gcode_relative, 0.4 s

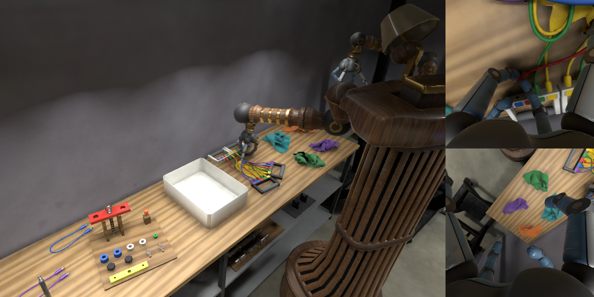R 567 -153 526, 0 0 -100, 88 47 0, 163, tips 0 -148 155, 80 0 179, 0 35 132, -80 0 179. L 707 383 19, 0 0 -100, -81 58 0, 163, tips 0 148 155, 15 0 178, 0 -34 132, -13 0 177. Base. Camera -901 1089 1170, 80 -26 -54, -28 -96 5

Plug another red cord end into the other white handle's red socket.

T1 G91 G1 X0.0 Y0.0 Z0.0 A0.0 B0.0 C0.0 S162.7
T2 G91 G1 X-0.8 Y-0.1 Z15.9 A0.0 B0.0 C0.0 S162.9
